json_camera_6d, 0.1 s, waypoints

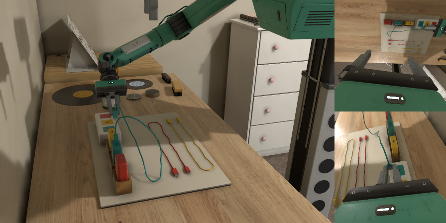R -188 0 1190, 20 88 -43, -96 10 -25, 15. L -40 -244 812, 0 92 40, -14 -40 91, 110. Base. Camera 591, 0 -92 -40
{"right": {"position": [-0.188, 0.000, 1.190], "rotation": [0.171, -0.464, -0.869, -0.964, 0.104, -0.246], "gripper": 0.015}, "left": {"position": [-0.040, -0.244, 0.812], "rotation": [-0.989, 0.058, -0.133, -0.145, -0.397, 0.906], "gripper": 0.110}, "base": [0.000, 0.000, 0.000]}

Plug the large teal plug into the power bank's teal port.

{"right": {"position": [-0.203, 0.004, 1.185], "rotation": [0.172, -0.463, -0.870, -0.964, 0.102, -0.245], "gripper": 0.000}, "left": {"position": [-0.040, -0.244, 0.812], "rotation": [-0.989, 0.058, -0.133, -0.145, -0.397, 0.906], "gripper": 0.110}, "base": [0.000, 0.001, 0.000]}
